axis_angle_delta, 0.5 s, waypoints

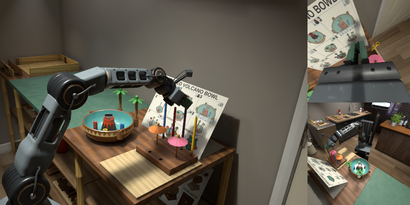R 626 -277 262, 59 -54 -61, -68 -73 0, 9. Base. Camera -345 -635 668, 82 43 -37, 49 -87 6

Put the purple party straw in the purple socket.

position: -2.5 6.0 17.6; rotation: 0.01 0.01 1.00 6.5; gripper: 0.6
base: 0.0 0.0 0.0
